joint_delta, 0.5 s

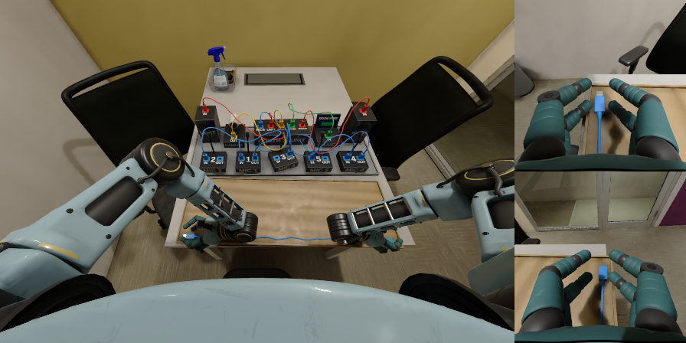R joints 73 46 -142 111 -136 106 93, 265 -439 72, 0 -91 -42, -100 0 0, 23, tips 19 -20 131, 19 20 131, -19 20 131, -19 -20 131. L joints 73 -2 -145 90 84 -102 -75, 277 231 50, 1 91 -42, 100 -1 0, 23, tips 19 20 131, 19 -19 131, -19 -20 131, -19 20 131. Torso joints 751. Base. Head 0 57. Camera 123 -1 687, 54 0 -84, 0 -100 0

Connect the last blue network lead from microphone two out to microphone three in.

R500500500500500500500501i500499500m500500500r500500500 L492498496463490507470499t500499500i500500500m500500500r500500500 B500500500
